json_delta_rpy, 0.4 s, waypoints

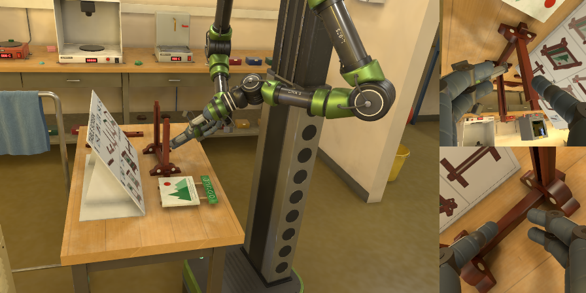R 309 -141 70, 68 -36 -64, -62 -74 -24, 31, tips 0 -25 145, 12 24 147, -12 24 147. L 274 43 208, 31 -51 -80, 94 28 18, 41, tips 0 30 145, 12 -29 146, -12 -29 146. Base. Camera 704 1096 721, -39 -81 -45, -91 40 8

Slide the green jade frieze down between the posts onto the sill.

{"right": {"position": {"x": 3.0, "y": -1.6, "z": -6.9}, "rotation": {"roll": 1.7, "pitch": 1.4, "yaw": -1.6}, "thumb": {"thumb_x": 0.0, "thumb_y": -0.3, "thumb_z": 0.1}, "index": {"index_x": 0.0, "index_y": -0.1, "index_z": 0.1}, "middle": {"middle_x": 0.0, "middle_y": -0.2, "middle_z": 0.0}}, "left": {"position": {"x": -23.4, "y": 29.9, "z": -77.8}, "rotation": {"roll": 21.2, "pitch": 10.3, "yaw": -12.3}, "thumb": {"thumb_x": 0.0, "thumb_y": 0.1, "thumb_z": 0.0}, "index": {"index_x": 0.0, "index_y": -0.4, "index_z": -0.2}, "middle": {"middle_x": 0.0, "middle_y": 0.1, "middle_z": 0.1}}, "base": {"forward": 0.1, "left": 0.0, "turn_left": 0.0}}
